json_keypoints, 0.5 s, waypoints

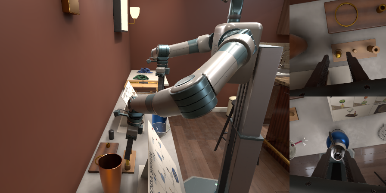R 417 -5 299, 0 0 -100, -13 -99 0, 35. L 527 382 105, 17 3 -98, 18 -98 0, 48. Base. Camera 320 1069 652, 17 -93 -34, -98 -19 2
{"right": {"points": [416.6, -5.4, 418.8, 420.3, 22.1, 298.7, 413.2, -33.0, 298.8]}, "left": {"points": [505.8, 378.6, 222.8, 532.7, 349.2, 104.6, 520.6, 415.7, 104.7]}, "base": [0.0, 0.0, 0.000]}

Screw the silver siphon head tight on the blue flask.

{"right": {"points": [417.2, -6.5, 419.0, 408.5, 20.1, 299.1, 425.6, -32.7, 299.0]}, "left": {"points": [506.0, 378.5, 222.8, 532.9, 349.2, 104.7, 520.7, 415.7, 104.8]}, "base": [0.0, 0.1, 0.000]}
